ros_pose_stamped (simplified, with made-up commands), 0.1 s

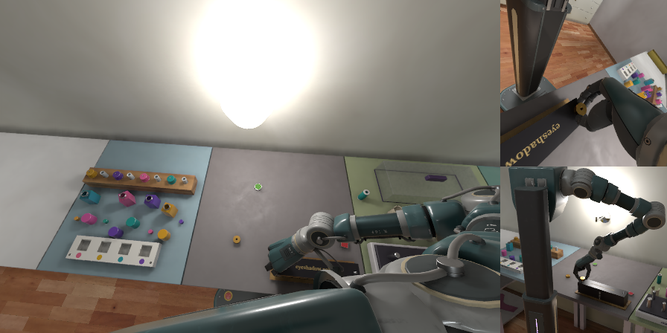R 179 -126 88, -2 0 -100, -27 96 0, 21, tips 12 27 125, 24 64 125, 6 63 125, -10 41 58, -21 41 52. Base. Camera 120 -17 822, 52 -9 -85, -17 -99 0
pose: {position: {x: 0.1786, y: -0.1256, z: 0.0882}, orientation: {x: 0.137, y: -0.991, z: 0.000, w: 0.008}}
gripper: {position: 0.0212}
thumb: {thumb_x: 0.0121, thumb_y: 0.0273, thumb_z: 0.1245}
index: {index_x: 0.0239, index_y: 0.0637, index_z: 0.1255}
middle: {middle_x: 0.0061, middle_y: 0.0634, middle_z: 0.1247}
ring: {ring_x: -0.0095, ring_y: 0.0405, ring_z: 0.0576}
little: {little_x: -0.0214, little_y: 0.0406, little_z: 0.0519}
base: {forward: 0.0000, left: 0.0000, turn_left: 0.000}

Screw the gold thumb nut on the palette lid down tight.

pose: {position: {x: 0.1764, y: -0.1246, z: 0.0884}, orientation: {x: 0.120, y: -0.993, z: -0.003, w: 0.007}}
gripper: {position: 0.0236}
thumb: {thumb_x: 0.0141, thumb_y: 0.0263, thumb_z: 0.1245}
index: {index_x: 0.0239, index_y: 0.0667, index_z: 0.1255}
middle: {middle_x: 0.0061, middle_y: 0.0654, middle_z: 0.1247}
ring: {ring_x: -0.0099, ring_y: 0.0395, ring_z: 0.0584}
little: {little_x: -0.0210, little_y: 0.0404, little_z: 0.0526}
base: {forward: 0.0000, left: 0.0001, turn_left: 0.000}
